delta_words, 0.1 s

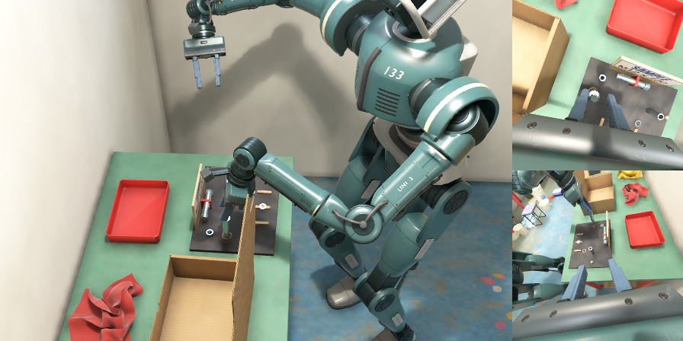R -158 1162 1428, 9 66 -74, -99 4 -9, 40. L -110 1288 1083, -34 94 -1, -4 -1 100, 33. Base. Camera 1413, -2 73 69, 100 2 0

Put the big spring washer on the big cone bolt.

R right 0 L right 9 up 8 away 25 cw 3 B500500500
